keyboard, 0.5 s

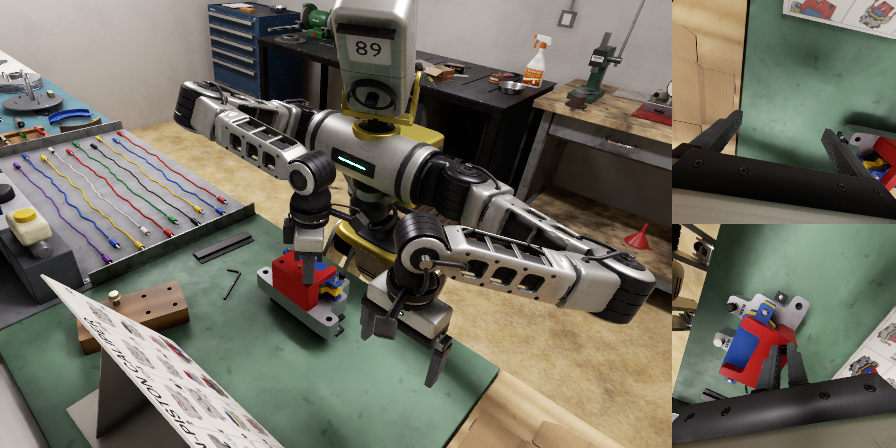R -20 519 602, 0 100 0, 1 0 -100, 11. L 125 516 425, 1 100 0, -73 0 68, 110. Base. Camera 664, 3 56 83, 100 -6 0

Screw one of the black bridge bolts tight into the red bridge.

R> r1 w1 e57 x4
